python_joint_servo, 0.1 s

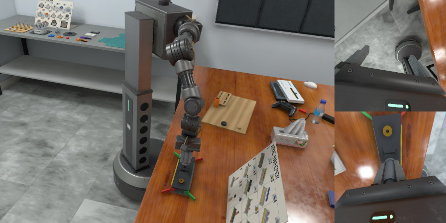R joints 83 138 -146 76 -30 18 -16, -230 -689 105, 0 0 -100, -78 62 0, 24. L joints -33 127 9 120 -50 13 139, 401 476 314, 0 0 -100, 0 -100 0, 110. Torso joints 824. Base. Camera -898 -1430 975, 50 69 -53, 83 -55 7
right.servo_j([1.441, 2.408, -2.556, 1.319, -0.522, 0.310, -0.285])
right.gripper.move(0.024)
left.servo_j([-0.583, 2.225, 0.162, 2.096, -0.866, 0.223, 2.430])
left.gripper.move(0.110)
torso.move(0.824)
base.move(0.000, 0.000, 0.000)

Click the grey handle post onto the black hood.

right.servo_j([1.456, 2.404, -2.567, 1.310, -0.522, 0.308, -0.286])
right.gripper.move(0.000)
left.servo_j([-0.583, 2.226, 0.163, 2.097, -0.866, 0.223, 2.431])
